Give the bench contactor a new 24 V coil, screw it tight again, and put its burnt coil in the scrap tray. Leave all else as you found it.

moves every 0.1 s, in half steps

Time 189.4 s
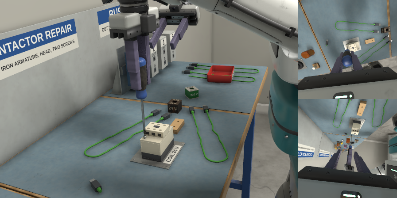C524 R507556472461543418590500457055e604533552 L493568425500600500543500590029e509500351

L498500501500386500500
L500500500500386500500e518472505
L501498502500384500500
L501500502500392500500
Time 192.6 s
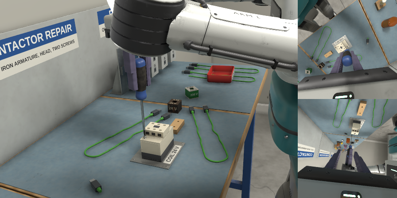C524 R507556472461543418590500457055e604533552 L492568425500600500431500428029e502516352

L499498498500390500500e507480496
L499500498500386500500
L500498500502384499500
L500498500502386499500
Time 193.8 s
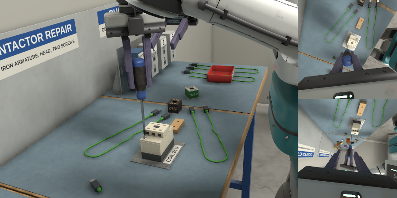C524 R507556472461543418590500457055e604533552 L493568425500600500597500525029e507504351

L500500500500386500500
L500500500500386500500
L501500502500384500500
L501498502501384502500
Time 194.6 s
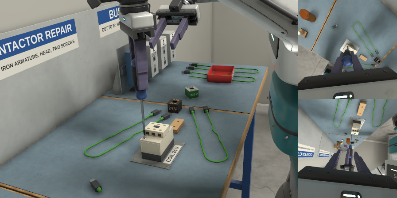C524 R507556472461543418590500457055e604533552 L493568425500600500459500591029e512494353

L500506500500432500500
L500514500
L500512500
hold
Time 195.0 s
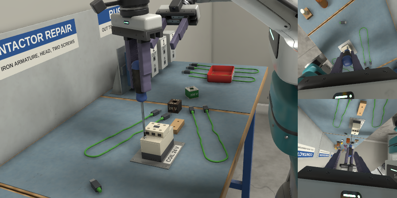C524 R507556472461543418590500457055e604533552 L493570425500600500434500575029e513492354

L500502500500500500500
hold
L500502500500508500500
L500502500500548500500
L500502500500592500500
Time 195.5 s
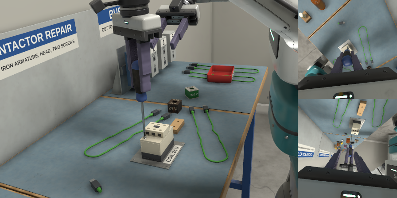C524 R507556472461543418590500457055e604533552 L493570425500600500446500584029e513493353

L499502498500612500500
L499502498502616499500e484526490
L499502498502616499500
L499502498500616500500
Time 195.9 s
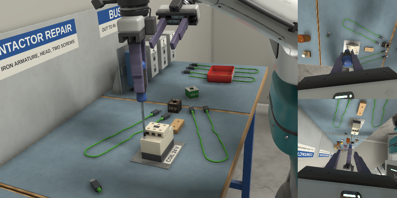C524 R507556472461543418590500457055e604533552 L493570425500600500528500596029e509499352

L500502500500614500500
L498502499500614500500
L498502499499616498500e491522497
L498502499501616498500
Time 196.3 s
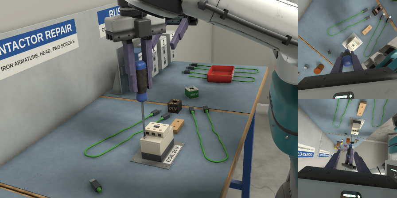C524 R507556472461543418590500457055e604533552 L493570425500600500591500540029e507505351

L498502501500614500500
L500502500500614500500
L498502501500616500500e492518500
L498502501500616500500
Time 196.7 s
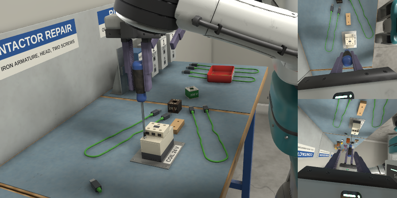C524 R507556472461543418590500457055e604533552 L493570425500600500590500456029e505509351

L498502501500616500500
L498502501500614500500
L498502501499614498500
L499502502499616498500e496514501
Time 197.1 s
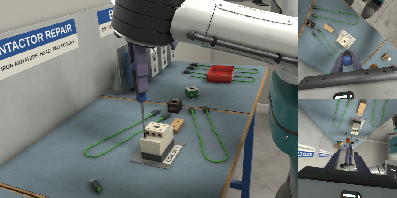C524 R507556472461543418590500457055e604533552 L492570425500600500525500403029e503514351

L501502502500616500500
L501502502500614500500
L501502502500614500500
L501502502500608500500
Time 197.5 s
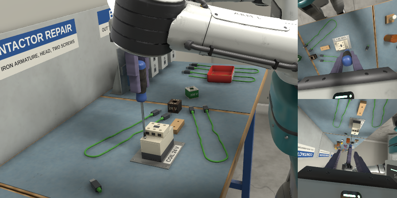C524 R507556472461543418590500457055e604533552 L492570425500600500442500418029e502517352

L500494500500568500500
L500488500500516500500
L500488500500454500500e505482496
L500494500500408500500e506478498
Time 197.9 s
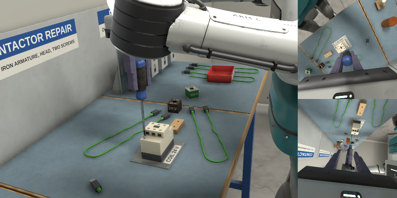C524 R507556472461543418590500457055e604533552 L493569425500600500431500428029e502517352

L499498498502388499500
L499500498502386499500
L500498500500386500500
L500498500500386500500e508478498
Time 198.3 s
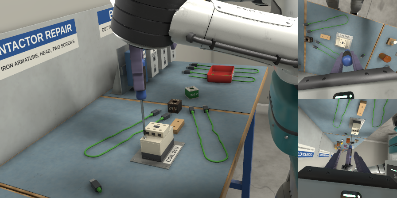C524 R507556472461543418590500457055e604533552 L492568425500600500509500400029e503513352

L502500499500384500500
L501500498502384499500
L499500498502386499500
L502498499500386500500e508478500
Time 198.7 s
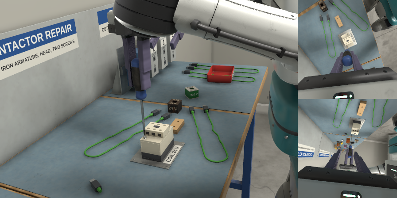C524 R507556472461543418590500457055e604533552 L492568425500600501582500442029e504509351

L502500499500384500500
L502498501500384500500
L500500500500386500500e511476501
L501500502500386500500
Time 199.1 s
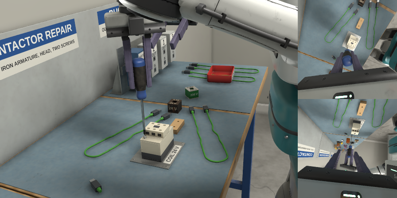C524 R507556472461543418590500457055e604533552 L493568425500600500597500525029e507504351

L502500501500386500500
L502498499500386500500
L500498500500384500500e516472504
L501500502500384500500
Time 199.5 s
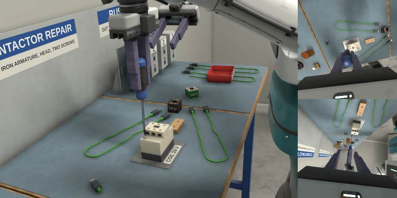C524 R507556472461543418590500457055e604533552 L493568425500600500543500590029e509499351

L501500502500386500500
L500498500500386500500
L498498501500384500500e519468509
L499500502500392500500
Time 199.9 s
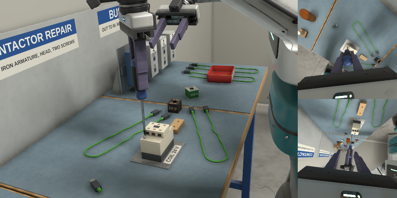C524 R507556472461543418590500457055e604533552 L493568425500600500459500591029e513493353

L501508502500434500500
L500514500500484500500
L499510498500544500500
L500504500500592500500
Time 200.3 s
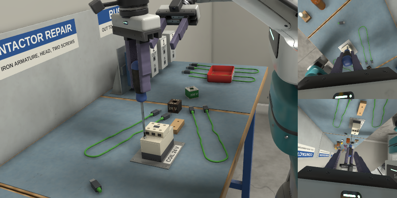C524 R507556472461543418590500457055e604533552 L493570425500600500446500584029e513493353

L502502499500612500500
L499502498500616500500
L499502498502616499500e486526490
L499502498502614499500
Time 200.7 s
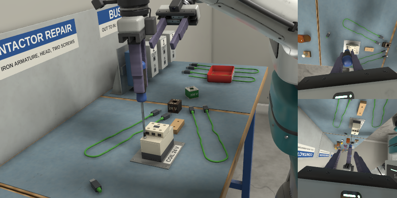C524 R507556472461543418590500457055e604533552 L493570425500600500528500596029e509499352

L500502500500614500500
L500502500500616500500
L498502499502616499500
L498502499502614499500e490520495
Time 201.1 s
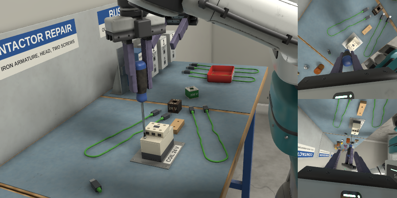C524 R507556472461543418590500457055e604533552 L493570425500600500592500540029e506505351

L498502501500614500500
L498502501500616500500
L498502501500616500500
L498502501500614500500
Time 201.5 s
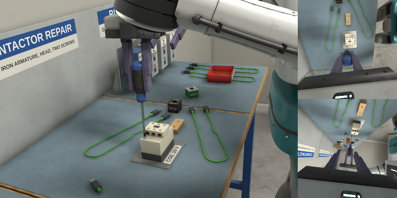C524 R507556472461543418590500457055e604533552 L493570425500600500590500456029e504509351

L501502502500614500500e494516502
L499502502500616500500
L499502502500616500500
L498502501502614499500
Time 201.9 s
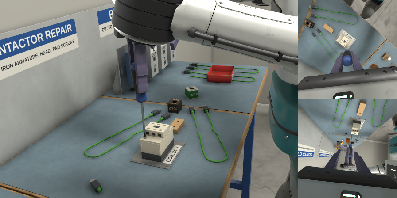C524 R507556472461543418590500457055e604533552 L492570425500600500524500403029e503513351

L501502502502614499500e496514499
L501502502500616500500
L501502502500616500500
L501502502500606500500
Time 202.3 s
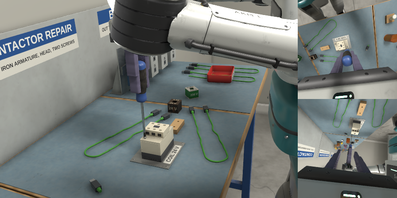C524 R507556472461543418590500457055e604533552 L492570425500600500442500419029e502517352

L501502502500566500500
L501502502500524500500
L500502500
hold
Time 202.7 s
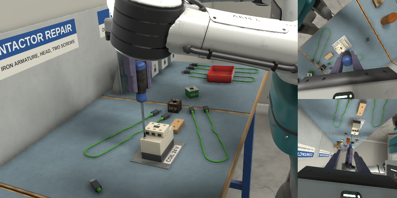C524 R507556472461543418590500457055e604533552 L493570425500600500420500440029e502518352

hold
L500494500
L500488500500492500500
L500488500500452500500
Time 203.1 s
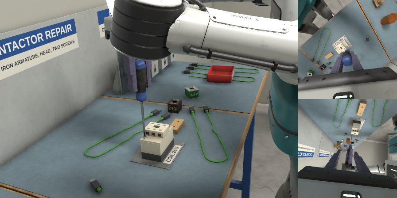C524 R507556472461543418590500457055e604533552 L492569425500600500422500438029e502517352

L500494500500408500500e506480498
L499498498500388500500
L499498498502386499500
L499500498502386499500
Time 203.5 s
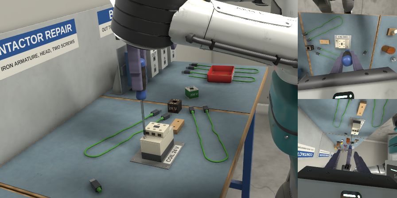C524 R507556472461543418590500457055e604533552 L492568425500600500487500401029e503514351

L499500498500384500500e508480498
L502500499500384500500
L502498499500386500500
L502498499502386499500
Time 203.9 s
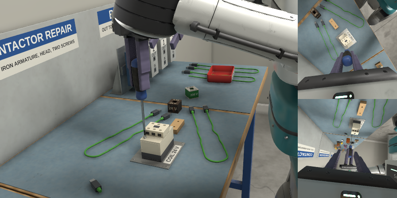C524 R507556472461543418590500457055e604533552 L493568425500600500567500426029e504510351

L500500500502384499500e510476497
L500500500500384500500
L502498499500386500500
L502498501500386500500
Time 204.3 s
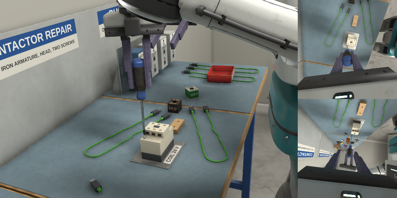C524 R507556472461543418590500457055e604533552 L493568425500600500600500504029e506505351

L502500499500386500500e511474503
L501500502500384500500
L501500502500384500500
L501500502500386500500
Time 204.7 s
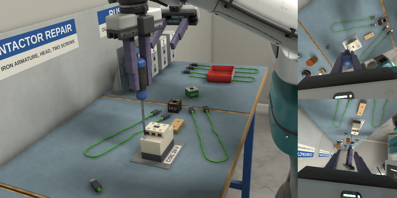C524 R507556472461543418590500457055e604533552 L493569425500600500562500579029e509500351

L500498500500386500500e516472505
L500498500500384500500
L501498502500384500500
L501500502500386500500
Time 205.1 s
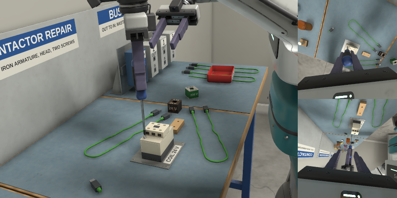C524 R507556472461543418590500457055e604533552 L493568425500600500479500598029e512494353

L498502501500394500500
L500508500500434500500
L500514500500484500500
L500510500500544500500e494508500
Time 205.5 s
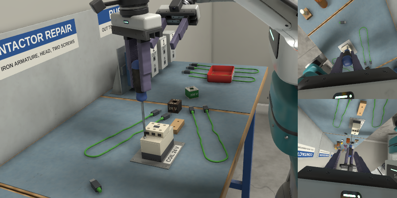C524 R507556472461543418590500457055e604533552 L493570425500600500436500577029e514492354

L502504499500592500500
L502502499500612500500
L499502498500614500500
L499502498500614500500
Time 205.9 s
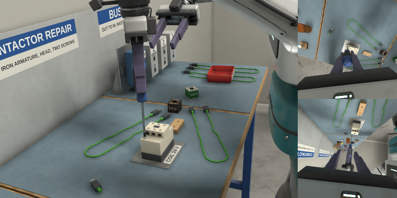C524 R507556472461543418590500457055e604533552 L493570425500600500506500600029e510497352

L499502498502616499500
L499502498500616500500e488524493
L498502499500614500500
L498502499500614500500
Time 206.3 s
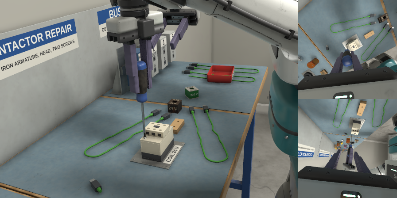C524 R507556472461543418590500457055e604533552 L493570425500600500580500559029e507502351

L498502499500616500500
L498502501500616500500e491520499
L498502501500614500500
L498502501500614500500
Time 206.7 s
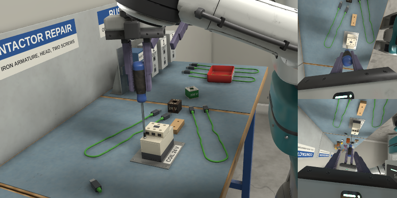C524 R507556472461543418590500457055e604533552 L493570424500600500597500477029e505507351

L498502501500616500500
L498502501500616500500e494518500
L498502501500614500500
L499502502500614500500
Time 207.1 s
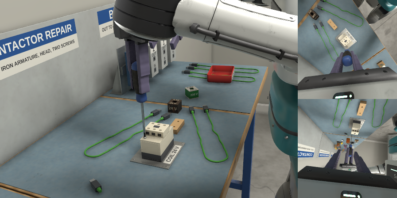C524 R507556472461543418590500457055e604533552 L493570425500600500545500411029e504512351

L499502502500616500500
L501502502500616500500e494516502
L501502502500616500500
L501502502500614500500
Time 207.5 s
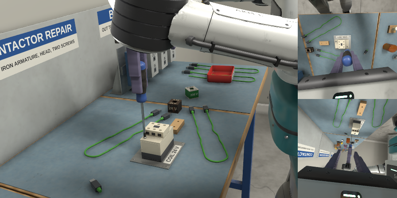C524 R507556472461543418590500457055e604533552 L492570425500600500461500408029e502516351

L501500502499606498500
L500494500499568498500
L500488500500516500500e502490501
L500488500500454500500e506480498
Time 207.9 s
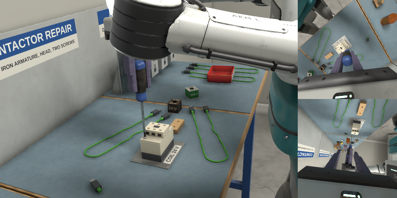C524 R507556472461543418590500457055e604533552 L492569425500600500422500438029e502517352

L500494500500408500500
L499498498500390500500
L499500498500386500500
L501500498500384500500
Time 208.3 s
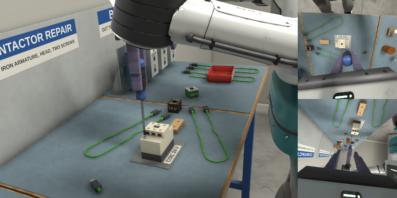C524 R507556472461543418590500457055e604533552 L492569425500600500487500401029e503514352

L502498499500386500500e508478493
L500498500502386499500
L500498500500384500500
L502500499500384500500
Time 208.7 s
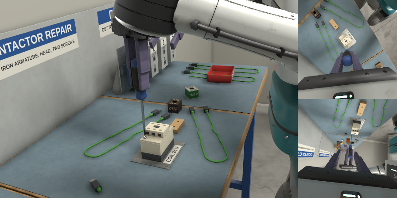C524 R507556472461543418590500457055e604533552 L493568425501600500567500426029e504509351

L502500499500386500500e510478497
L502500499500386500500
L502498499500386500500
L501498502501386502500
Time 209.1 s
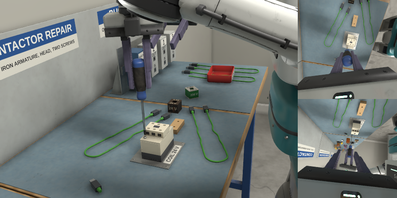C524 R507556472461543418590500457055e604533552 L493568425501600500600499503029e506505351

L500500500500384500500e513472502
L502500501500384500500
L501498502500386500500
L500500500500386500500
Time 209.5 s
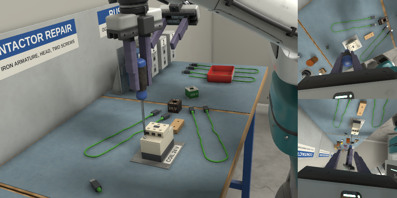C524 R507556472461543418590500457055e604533552 L493568425500600500562500578029e509499351

L500500500500384500500
L501498502500384500500e517470507
L501498502500386500500
L501500502500386500500
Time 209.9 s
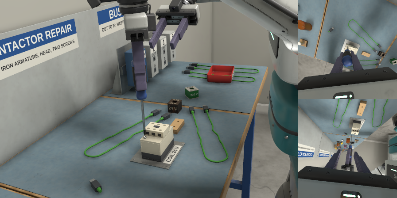C524 R507556472461543418590500457055e604533552 L493568425500600500480500598029e512494353

L498502501500392500500
L498508501500434500500
L500512500500478500500
L502510499
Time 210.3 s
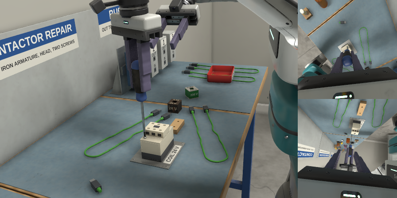C524 R507556472461543418590500457055e604533552 L493570425500600500434500575029e514491354

L500504500500500500500
hold
hold
L500502500500548500500
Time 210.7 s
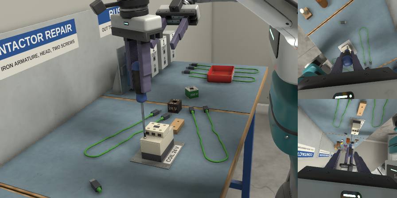C524 R507556472461543418590500457055e604533552 L493570425500600500437500578029e514491354

L502502499500596500500e488520493
L501502498500614500500
L499502498500616500500
L499502498500616500500
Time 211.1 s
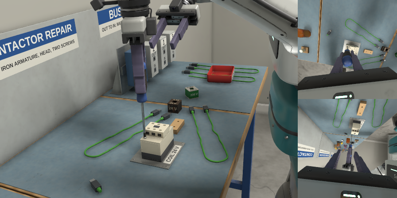C524 R507556472461543418590500457055e604533552 L493570425500600500517500599029e511496352

L499502498500616500500
L499502498500616500500e486524494
L498502499499616498500
L498502499499616498500
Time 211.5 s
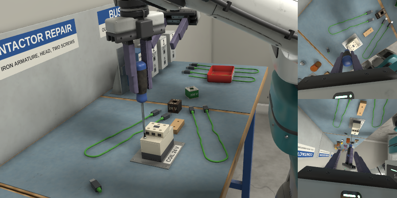C524 R507556472461543418590500457055e604533552 L493570425500600500587500550029e508502351

L498502499500614500500
L499502498502614499500e493520496
L498502501500614500500
L498502501500616500500
